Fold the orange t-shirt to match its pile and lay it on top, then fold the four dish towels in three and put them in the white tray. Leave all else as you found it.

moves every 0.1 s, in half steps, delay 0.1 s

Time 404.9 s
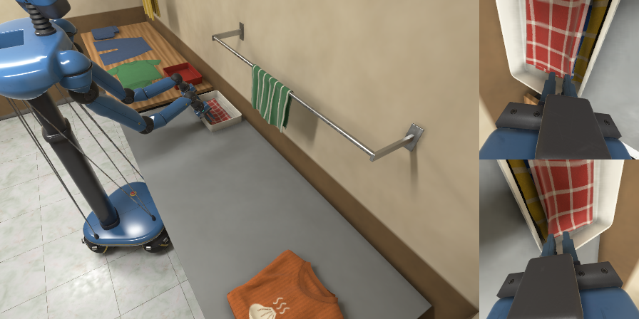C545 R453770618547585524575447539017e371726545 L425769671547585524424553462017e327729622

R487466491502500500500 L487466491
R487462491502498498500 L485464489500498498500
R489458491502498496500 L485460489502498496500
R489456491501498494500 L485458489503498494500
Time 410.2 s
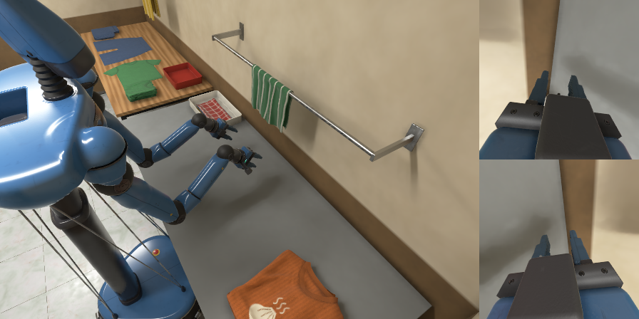C545 R519740489564560548550420534042e429736409 L490740541572560534446580474042e381737492

R515474493516488474500 L517476488513508471500
R515474491516490474500 L517474486513506471500
R515476491518494474500 L517474486514504473500
R513476491520498474500 L517476486514504473500
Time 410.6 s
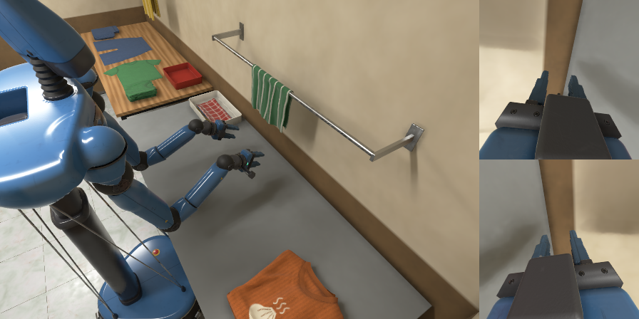C545 R523735488570540560530408526042e425738403 L494735538585540536464592484042e375739489

R513476493518500476500 L515478489512504473500
R513478493516502480500 L513478491510504475500
R513478493516504480500 L513480491508504477500
R512482495516502482500 L513482491508502479500
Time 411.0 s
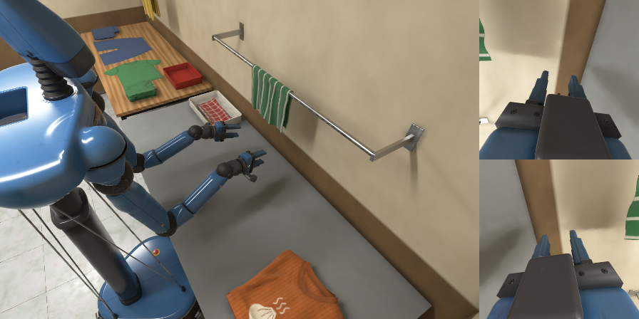C545 R526730486576519562515402513042e422740400 L497730536592520535482598493042e372740487

R508486495513502487500 L511484491508502481500
R504490496507502491500
hold
R500500500 L500500500
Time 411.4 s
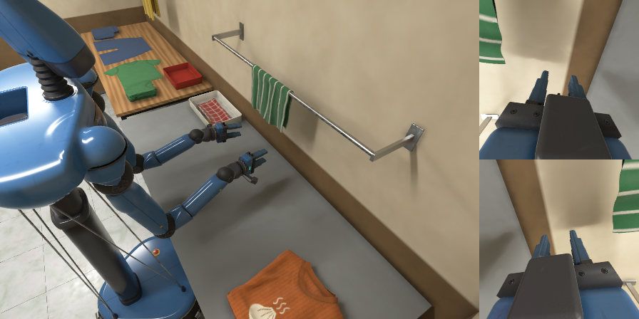C545 R527728485577510563508401507042e421740399 L499728535593511535490599496042e371740487

hold
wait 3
R502498500 L502498498
hold
R500500500
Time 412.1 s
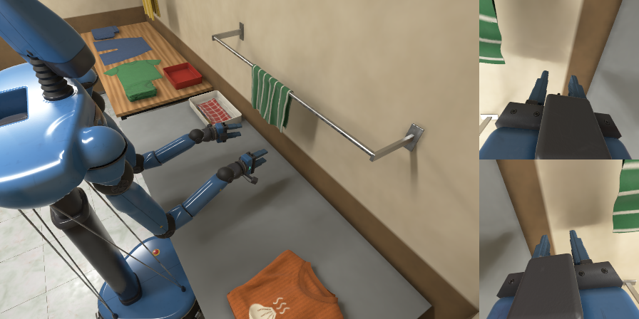C545 R527728485577510563508401507042e422740399 L499728535593511535490599496042e372740487

hold
hold
R502490500505500493500 L502490500503500490500
R504480500513500485500 L504482500506500479500
R504476498516500480500 L506478497510500475500
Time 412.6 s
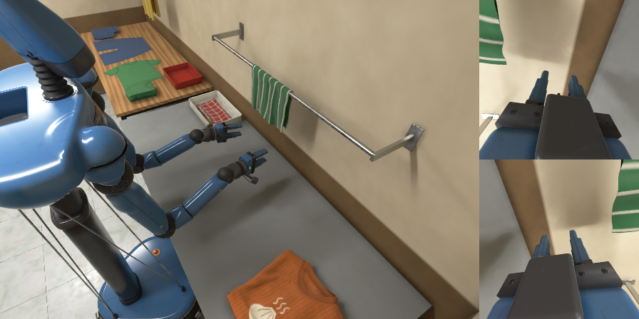C545 R528726485577506563504400504042e421740399 L500726535594505535495600498042e371740487

R506474497518500478500 L508472499512500473500
R506472499520500476500 L510468499511500471500
R508468499522502474500 L510468499511502469500
R508466499522502474500 L510468497511502469500
